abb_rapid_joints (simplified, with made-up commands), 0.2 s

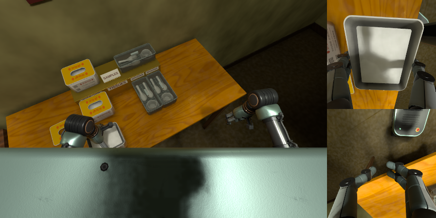R joints -11 31 110 31 -96 -85, 362 -361 145, 0 1 -100, -10 99 1, 23, tips 0 -20 146, 12 19 147, -12 19 147. L joints -28 20 124 17 -94 40, 268 293 124, 0 0 -100, -87 -49 0, 126, tips 0 76 145, 12 -73 147, -12 -73 147. Torso joints 945. Base. Head 0 65. Camera 112 0 834, 42 0 -91, 0 -100 0
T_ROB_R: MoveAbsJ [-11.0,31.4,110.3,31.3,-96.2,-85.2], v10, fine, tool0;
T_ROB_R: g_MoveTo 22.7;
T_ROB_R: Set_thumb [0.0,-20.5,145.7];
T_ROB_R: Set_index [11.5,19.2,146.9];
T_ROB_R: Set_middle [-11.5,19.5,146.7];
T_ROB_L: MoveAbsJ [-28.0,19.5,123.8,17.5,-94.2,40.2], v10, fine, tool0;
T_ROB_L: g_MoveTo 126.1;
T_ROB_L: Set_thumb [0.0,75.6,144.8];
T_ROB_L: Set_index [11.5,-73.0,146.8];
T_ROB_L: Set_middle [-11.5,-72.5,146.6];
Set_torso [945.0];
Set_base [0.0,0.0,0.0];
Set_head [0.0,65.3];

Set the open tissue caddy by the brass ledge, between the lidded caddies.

T_ROB_R: MoveAbsJ [-10.9,31.3,110.2,31.3,-96.3,-85.3], v10, fine, tool0;
T_ROB_R: g_MoveTo 22.6;
T_ROB_R: Set_thumb [0.0,-21.0,145.8];
T_ROB_R: Set_index [11.5,19.3,146.9];
T_ROB_R: Set_middle [-11.5,19.3,146.6];
T_ROB_L: MoveAbsJ [-23.9,23.8,128.4,22.4,-101.8,44.3], v300, fine, tool0;
T_ROB_L: g_MoveTo 116.1;
T_ROB_L: Set_thumb [0.0,62.3,149.3];
T_ROB_L: Set_index [11.5,-63.3,150.1];
T_ROB_L: Set_middle [-11.5,-61.2,150.3];
